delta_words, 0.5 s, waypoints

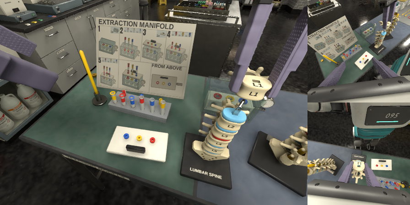R 161 144 176, -5 96 -26, -96 2 26, 41. L -169 98 175, 46 79 41, 66 0 -75, 106. Base. Head 5 46. Camera 441, 0 72 69, 100 0 0

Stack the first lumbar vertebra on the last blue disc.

R down 8 tipaway 0 close 10 L left 1 B500500500
